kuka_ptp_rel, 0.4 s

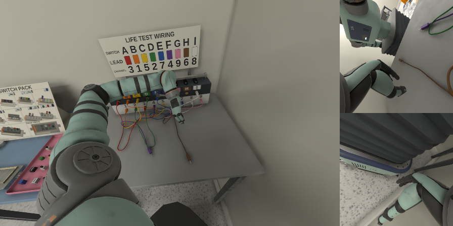R joints -16 13 -16 53 35 -22 -63, 57 -299 383, -21 -43 -88, 50 72 -47, 81, tips 13 -10 103, 18 89 104, 3 90 105. L joints 56 82 -47 99 -79 97 32, 436 288 942, 26 -26 -93, 73 69 1, 12, tips 13 -22 104, 13 -56 105, 5 -37 62. Torso joints 218. Base. Head 41 37. Camera 138 58 1346, 51 52 -68, 65 -76 -10

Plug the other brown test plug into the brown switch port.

L: PTP_REL {A1 3.78, A2 -3.16, A3 -4.24, A4 1.43, A5 -4.71, A6 8.34, A7 -12.40}
L: GRIP(11.8)
